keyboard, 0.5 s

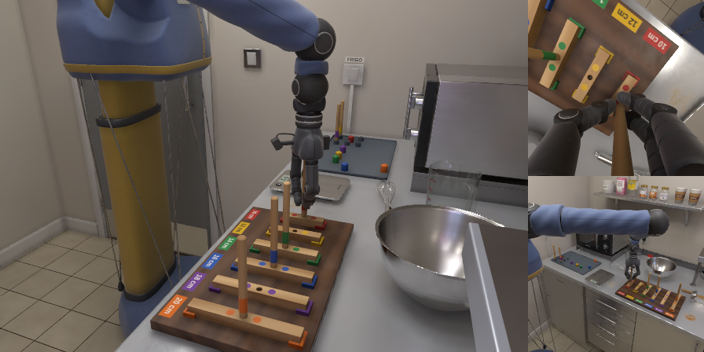R 100 405 851, 0 100 -3, -16 3 99, 0, tips 0 -10 176, 15 10 178, -15 7 176. Base. Camera 498, 0 38 93, 100 0 0

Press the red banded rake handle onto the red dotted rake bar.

> a1 f21 z24 thumb 0 -21 3 index 0 19 3 middle 0 19 3
